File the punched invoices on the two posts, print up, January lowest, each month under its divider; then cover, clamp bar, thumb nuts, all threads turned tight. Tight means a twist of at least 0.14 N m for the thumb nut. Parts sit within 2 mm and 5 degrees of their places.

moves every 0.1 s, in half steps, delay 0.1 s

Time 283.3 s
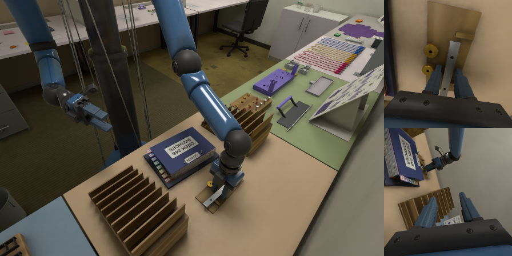C543 R438611371588510454503401485050e346591465 L532660341491599492571501429030e499578412

L500498500500502500470
hold
hold
hold
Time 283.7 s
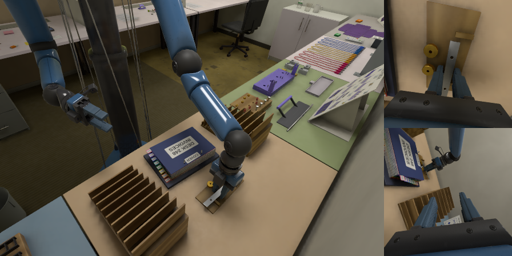C543 R438611371588510454503401485050e346591465 L532660341491599492570501429017e499578412

hold
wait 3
L500494500
L500484500
L499462502
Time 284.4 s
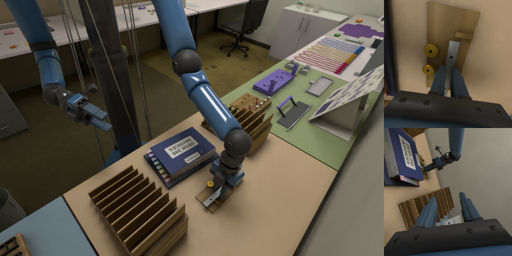C543 R438611371588510454503401485050e346591465 L532659341491599492570501429017e499578412

L496444505
L486436519501502498500
L472436535504506495500
L458454556507508492500
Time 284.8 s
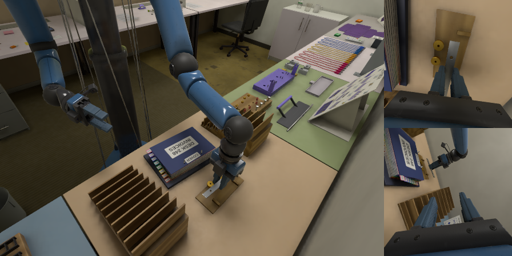C543 R438611370588510454503401485050e346591465 L530647344492599492569500428017e497582417

L450476568509510492500
L450492568509510492500
L454498559509508492500
L469500541506506495500
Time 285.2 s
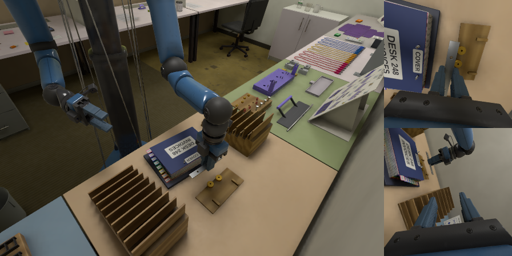C543 R438611371588510454503401485050e346591465 L519642357498600498564499423017e487592429

L485502522503504499500
L495502509
hold
hold
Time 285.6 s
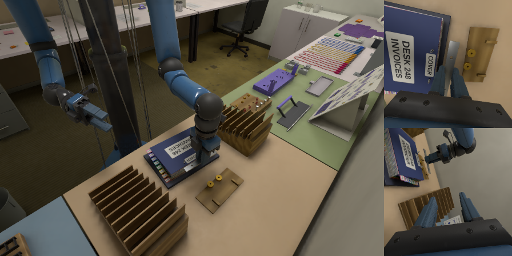C543 R438611371588510454503401485050e346591465 L516642362500600500562500422017e483595434

hold
L496498505
L491500510
L483502522
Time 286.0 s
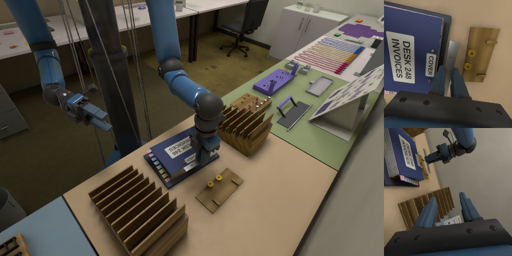C543 R438611371588510454503401485050e346591465 L516642362500600499563500422017e483595434

L475504532503500499500
L473502532
L477502526
L486504517
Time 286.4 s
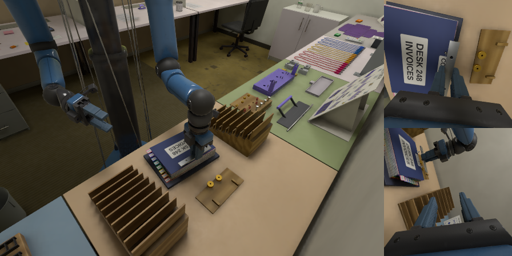C543 R438611371588510454503401485050e346591465 L511642368500600500562500422017e480597440

L496506507
L499510502
L500516500
L500518500
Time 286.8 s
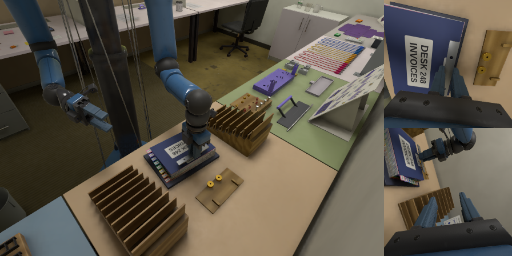C543 R438611371588510454503401485050e346591465 L509645370500600501563500422017e479598442

L500518500
L500512500
L500506500500500500517
hold
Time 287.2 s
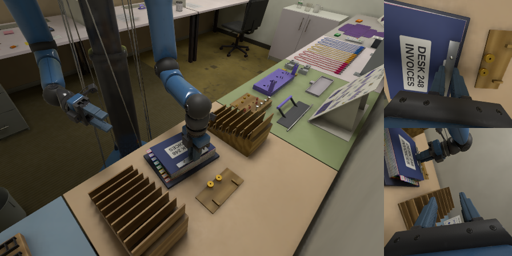C543 R438611371588510454503401485050e346591465 L509648370500600501563500422017e479598443

L500502500
L500502500500500500500
hold
hold
hold
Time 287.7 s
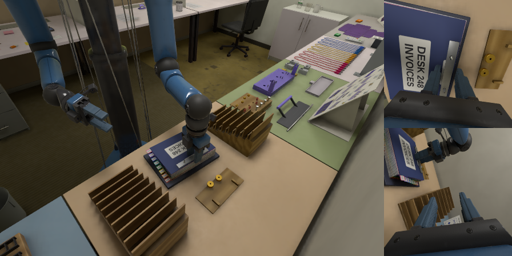C543 R438611371588510454503401485050e346591465 L509648370500600500562500422034e479598443

hold
L500480500500496500500
L500464500500490500500
L503466499500480500500
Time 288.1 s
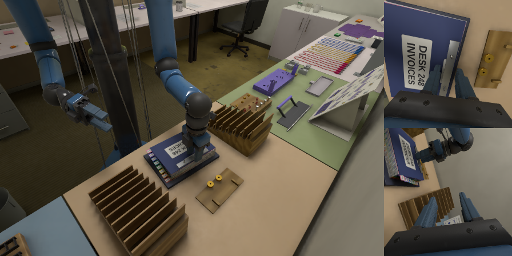C543 R438611371588510454503401485050e346591465 L509645370500600500564500423034e479598443

L508476496500470500500
L526486483500466500500
L544496472500466500500
L562500461500464500500
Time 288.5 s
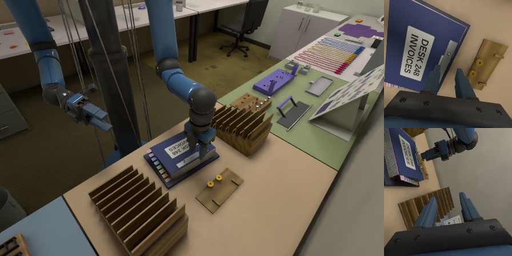C543 R438611371588510454503401485050e346591465 L513641367500600500580500440034e480597440

L572502455500464500500
L570506457500466500500
L562514463498466499500
L542530473498466499500
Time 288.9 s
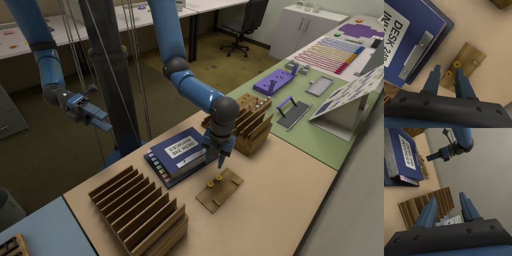C543 R438611370588510454503401485050e346591465 L528642358500600501593501463034e489591429

L521544488498468499500
L506540495498476499500
L500526500500486500500
L500512500
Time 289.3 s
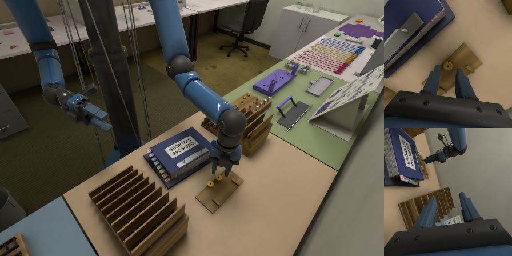C543 R438611371588510454503401485050e346591465 L533651355499600500599500484034e493588425

hold
hold
hold
L499506502
L500514500
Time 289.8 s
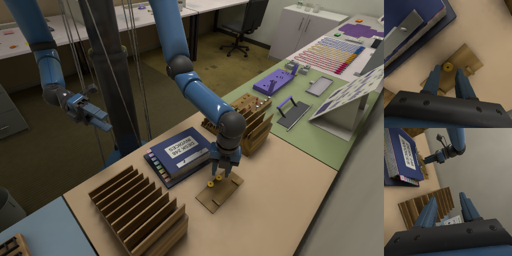C543 R438611371588510454503401485050e346591465 L533652355500600500599500485034e493588424

L500528500
L500538500
L500532500
L500520500
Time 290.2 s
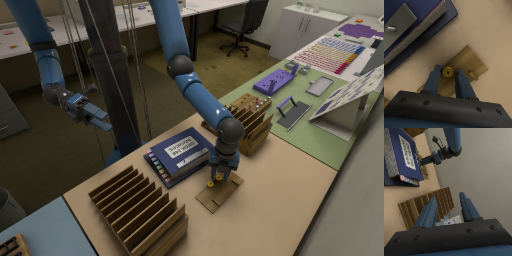C543 R438611371588510454503401485050e346591465 L533659356499600500599501485034e493588424

hold
hold
L500498500501500498466
L500500500
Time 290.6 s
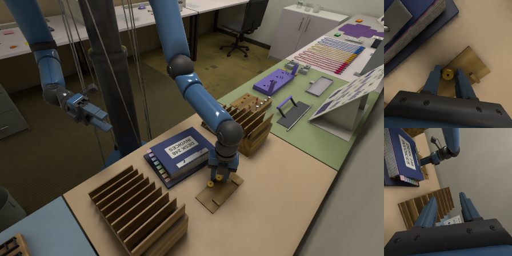C543 R438611371588510454503401485050e346591465 L533660356500600500599500485034e494587424

hold
hold
hold
hold
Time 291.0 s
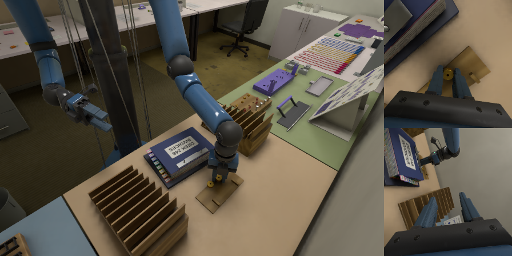C543 R438611371588510454503401485050e346591465 L533660355500600500599500485023e493587423

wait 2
L500490500500496500500
L500478500500490500500
L499456502500480500500
L497434501500470500500
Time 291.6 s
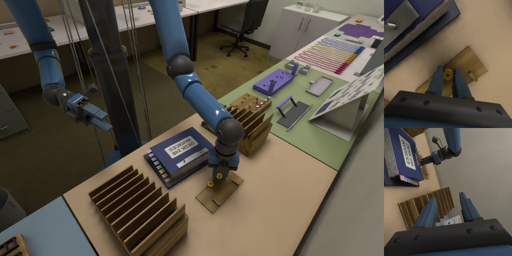C543 R438611371588510454503401485050e346591465 L533657355500600500600500490023e493588424

L493426508500464500500
L486434519499464502500
L473458532499464502500
L466480542500464500500
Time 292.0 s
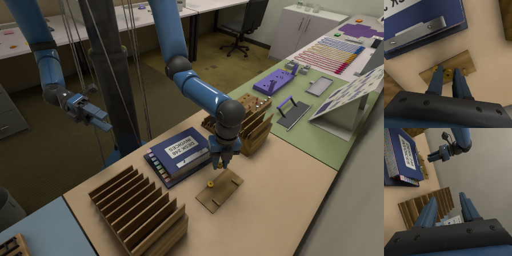C543 R438611371588510454503401485050e346591465 L531642358500600499599500517023e491590427

L462494547502464501500
L464500543502468501500
L474502530500476500500
L486500517500486500500
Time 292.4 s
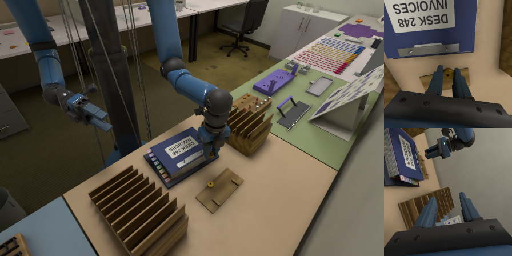C543 R438611371588510454503401485050e346591465 L523641367501600500591499541023e485595436

L496500507
hold
hold
L500498500500498500500
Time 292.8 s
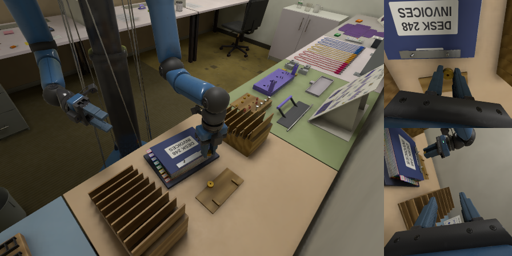C543 R438611371588510454503401485050e346591465 L522641369501600500589499545023e484596438

L500498500
hold
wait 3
L502500501
hold
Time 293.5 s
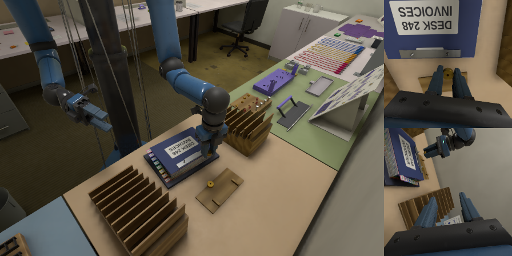C543 R438611371588510454503401485050e346591465 L522641369501600500589499546023e484596438

L500500500
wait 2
L496500505500498500500
L490500512500492500500
L481502521500482500500
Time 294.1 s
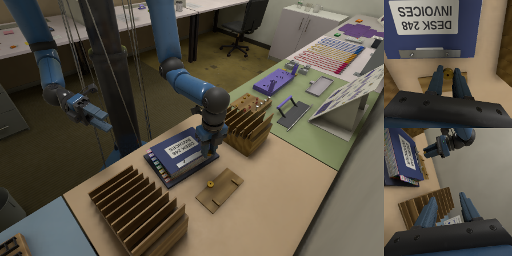C543 R438611371588510454503401485050e346591465 L522641369501600500589499546023e484596438

L474502530500476500500
L477502528499480502500
L486502519499486502500
L493504508500492500500
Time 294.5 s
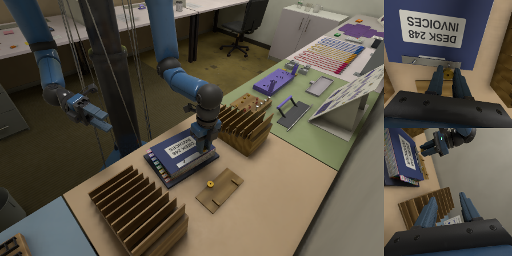C543 R438611371588510454503401485050e346591465 L517642375500600500581500559023e480598444

L497508501
L501514498
L502516501
L502514501
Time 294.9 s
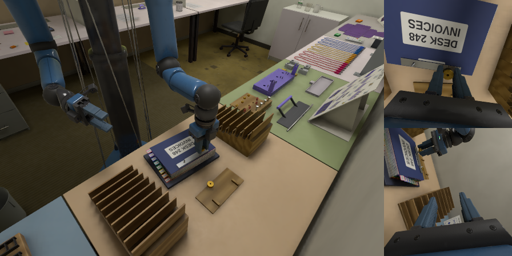C543 R438611371588510454503401485050e346591465 L516644375500600500579500562023e480599445

L500508500
hold
hold
hold
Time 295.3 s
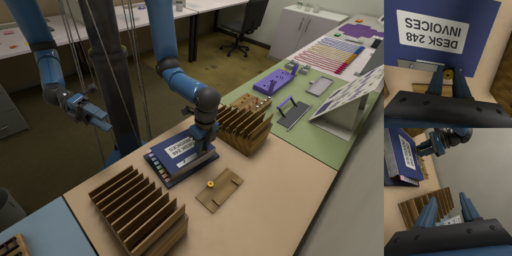C543 R438611371588510454503401485050e346591465 L516645375500600500579500562023e480599446

L500502500500542500500
L500502500500586500500
L500502500500600500500
L500502500500602500500
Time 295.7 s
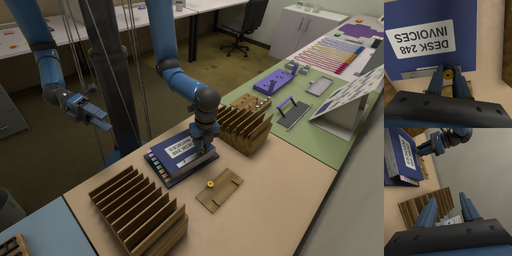C543 R438611371588510454503401485050e346591465 L516645376500600500597500525023e480599446

L500502500501604498500
L500502500501604498500
L500502500500602500500
L500502500500602500500
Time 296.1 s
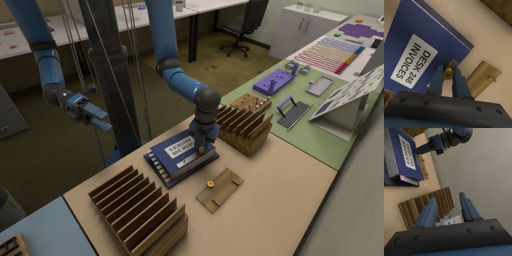C543 R438611371588510454503401485050e346591465 L517645376500600500587500450023e480599446

L500502500500604500500
L500502500500604500500
L500502500501602498500
L500502500501602498500
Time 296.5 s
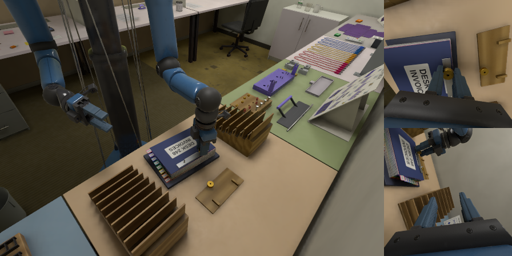C543 R438611371588510454503401485050e346591465 L517646375500600500527500404023e480599445

L500502500500602500500
L500502500500604500500
L499502502500604500500
L499502502500596500500
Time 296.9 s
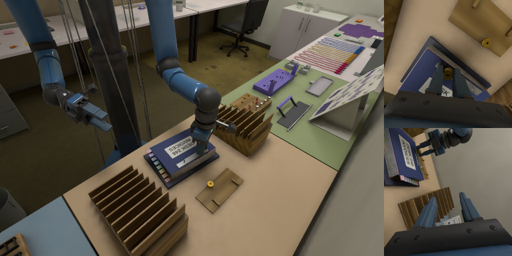C543 R438611371588510454503401485050e346591465 L517646375500600500452500412023e480599445

L499502502500558500500
L499502502500520500500
hold
hold
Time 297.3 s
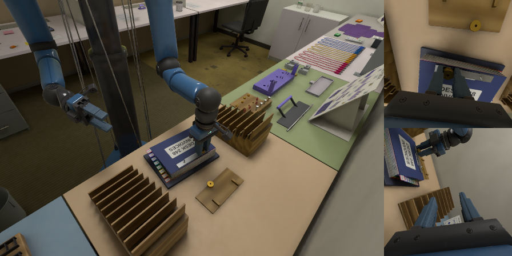C543 R438611371588510454503401485050e346591465 L517646375500600500424500435023e480599445

L499502502500500500510
L499502502500500500507
hold
hold
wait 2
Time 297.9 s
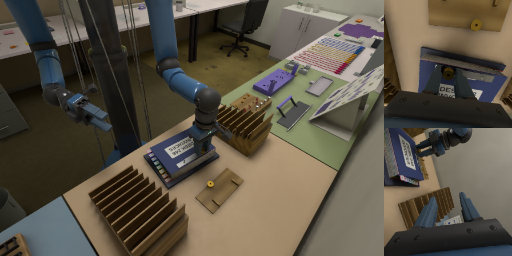C543 R438611371588510454503401485050e346591465 L516646376500600500424500435030e480599446

L500498500500492500500
L500498500500454500500
L501500498500414500500
L500500500500396500500
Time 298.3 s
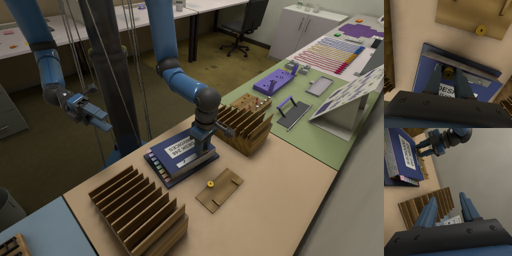C543 R438611371588510454503401485050e346591465 L517646376500600500442500418030e480599446

L500500500500392500500
L500500500500392500500
L500500500500392500500
L500498500500392500500
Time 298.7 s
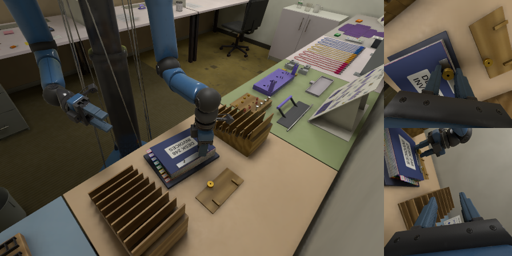C543 R438611371588510454503401485050e346591465 L517646375500600500520500402030e480599445

L500498500500392500500
L500500500500392500500
L500500500499392502500
L500500500499392502500
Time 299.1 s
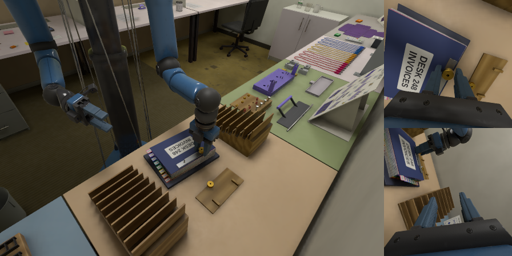C543 R438611371588510454503401485050e346591465 L517646375500600500585500448030e480599445

L500500500500394500500
L500500500500394500500
L500500500500392500500
L499498502500392500500
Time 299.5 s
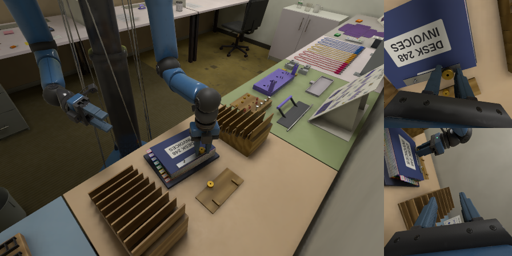C543 R438611371588510454503401485050e346591465 L517646375500600500596500527030e480599445

L500498500500392500500
L500500500500392500500
L500500500500392500500
L500500500499392502500
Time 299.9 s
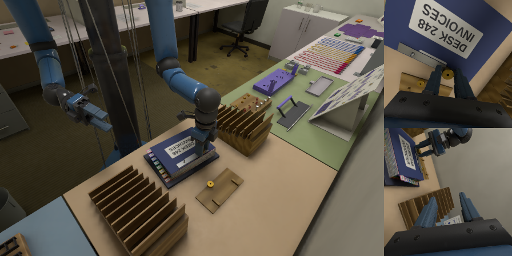C543 R438611371588510454503401485050e346591465 L517646375500600500545499589030e480599445

L500500500499392502500
L499500502500394500500
L497500501500394500500
L498498499500392500500
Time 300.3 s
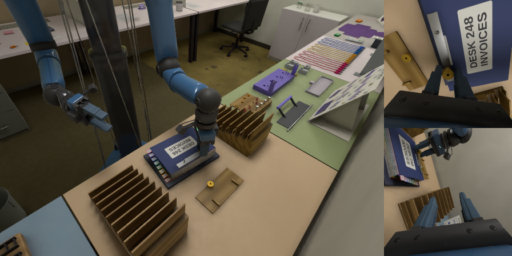C543 R438611371588510454503401485050e346591465 L517646376500600500466500594030e480599445

L500498500500392500500
L500500500500392500500
L500500500500392500500
L500500500500392500500
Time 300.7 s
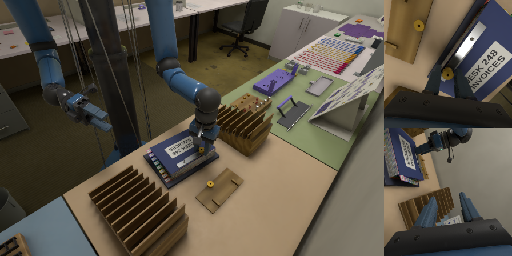C543 R438611371588510454503401485050e346591465 L516646375500600500408500539030e480599445

L500500500500400500500
L500500500500438500500
hold
hold
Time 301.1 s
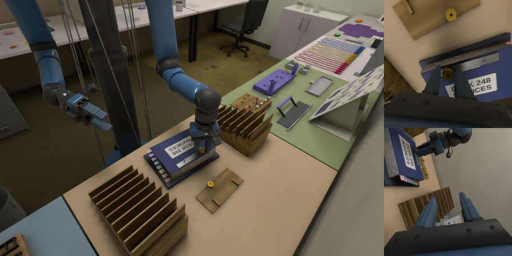C543 R438611371588510454503401485050e346591465 L516646375500600500402500482030e480599445

L500498500500500500470
hold
hold
hold
L500500500500508500500
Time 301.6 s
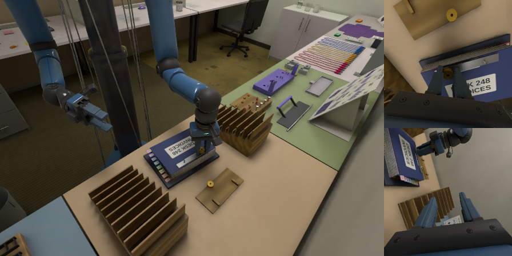C543 R438611371588510454503401485050e346591465 L516646375500600500402500481023e480599445

L500500500500546500500
L500500500500586500500
L500500500500604500500
L500500500500608500500
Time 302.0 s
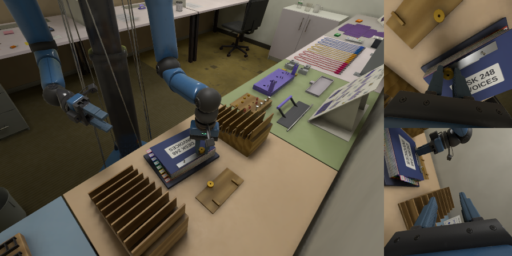C543 R438611371588510454503401485050e346591465 L516646375500600500401500515023e480599445

L500500500500608500500
L500500500500606500500
L500500500500608500500
L500500500500608500500
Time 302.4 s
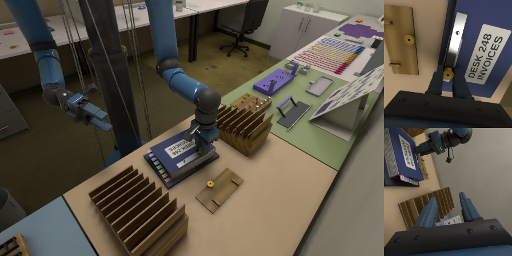C543 R438611371588510454503401485050e346591465 L516646375500600501444499583023e480599445

L500500500500608500500
L500500500500608500500
L500500500500608500500
L500500500500608500500
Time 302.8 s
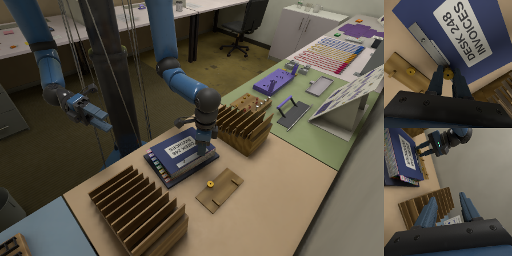C543 R438611371588510454503401485050e346591465 L516646375500600501522499597023e480599445

L500500500500608500500
L500500500500608500500
L500500500500608500500
L500500500500608500500
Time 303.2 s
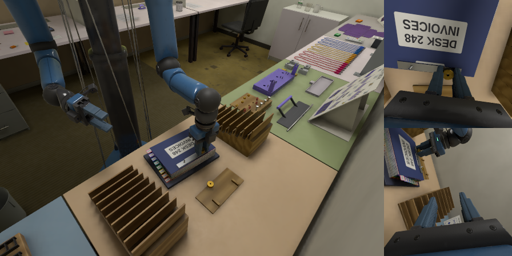C543 R438611371588510454503401485050e346591465 L516646375500600500587500550023e480599445

L500500500498608499500
L500500500498608499500
L500500500500608500500
L500500500500608500500
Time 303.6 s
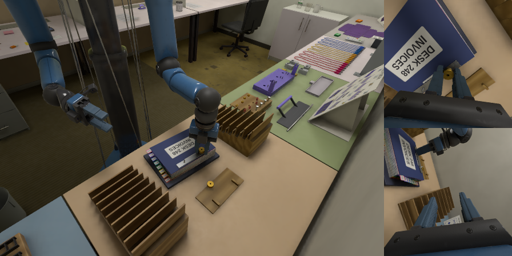C543 R438611371588510454503401485050e346591465 L516646375500600500595500470023e480599446

L500500500501606498500
L500500500501608498500
L500500500500608500500
L500500500500608500500
